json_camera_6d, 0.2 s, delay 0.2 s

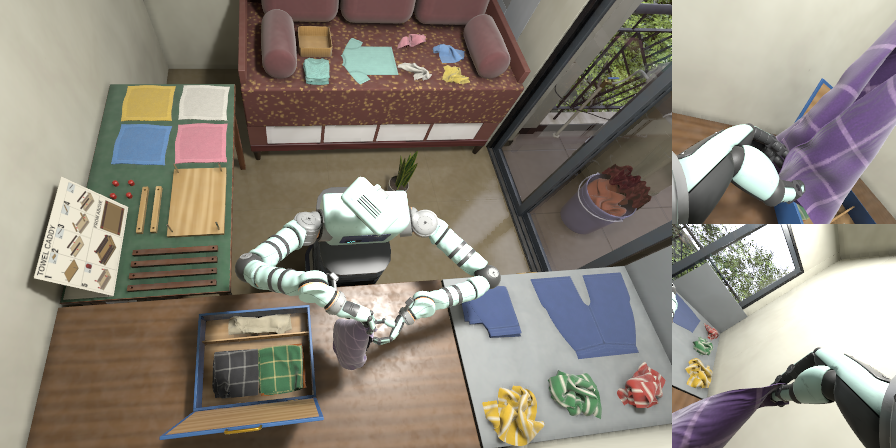R 91 284 1013, 37 72 58, 83 3 -56, 0, tips 13 39 105, 20 44 106, 2 39 106. L 123 364 1272, -99 -2 14, 6 -95 30, 27, tips 13 -19 104, 18 -59 105, 3 -59 105. Base. Camera 1580, 9 -45 -89
{"right": {"position": [0.091, 0.284, 1.013], "rotation": [0.424, -0.689, 0.587, 0.827, 0.032, -0.561], "gripper": 0.000, "thumb": [0.013, 0.039, 0.105], "index": [0.020, 0.044, 0.106], "middle": [0.002, 0.039, 0.106]}, "left": {"position": [0.123, 0.364, 1.272], "rotation": [-0.130, -0.303, -0.944, 0.059, -0.953, 0.297], "gripper": 0.027, "thumb": [0.013, -0.019, 0.104], "index": [0.018, -0.059, 0.105], "middle": [0.003, -0.059, 0.105]}, "base": [0.000, 0.000, 0.000]}

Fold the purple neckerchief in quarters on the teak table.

{"right": {"position": [0.091, 0.284, 1.013], "rotation": [0.424, -0.689, 0.587, 0.827, 0.032, -0.561], "gripper": 0.000, "thumb": [0.015, 0.058, 0.097], "index": [0.017, 0.032, 0.101], "middle": [0.004, 0.033, 0.102]}, "left": {"position": [0.123, 0.364, 1.272], "rotation": [-0.130, -0.303, -0.944, 0.059, -0.953, 0.297], "gripper": 0.016, "thumb": [0.013, -0.023, 0.104], "index": [0.018, -0.051, 0.105], "middle": [0.003, -0.052, 0.105]}, "base": [0.000, 0.000, 0.000]}
